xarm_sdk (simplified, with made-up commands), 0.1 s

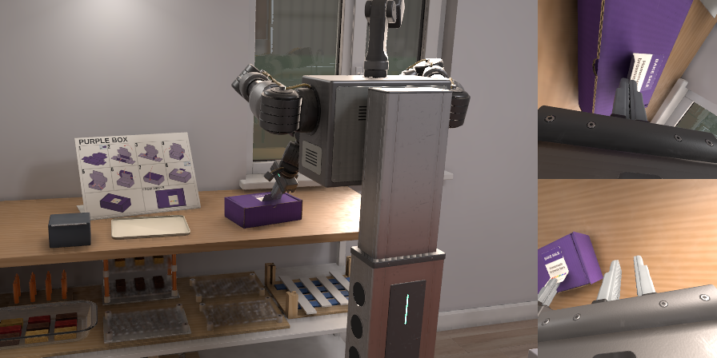R 551 -160 190, 42 17 -89, 4 -99 -17, 20. L 526 85 100, 61 9 -79, 78 12 62, 0. Base. Camera -1327 832 647, 90 -35 -24, -36 -93 3
right.set_servo_cartesian([551.1, -160.3, 190.1, -169.4, -25.1, -2.1])
right.set_gripper_position(155)
left.set_servo_cartesian([525.9, 85.0, 100.1, 142.0, 0.1, 98.7])
left.set_gripper_position(0)
base.move(0.0, 0.0, 0.0)

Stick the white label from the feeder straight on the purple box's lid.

right.set_servo_cartesian([551.3, -160.5, 190.0, -169.3, -25.1, -2.1])
left.set_servo_cartesian([526.0, 84.9, 100.9, 142.0, 0.1, 98.7])
left.set_gripper_position(139)
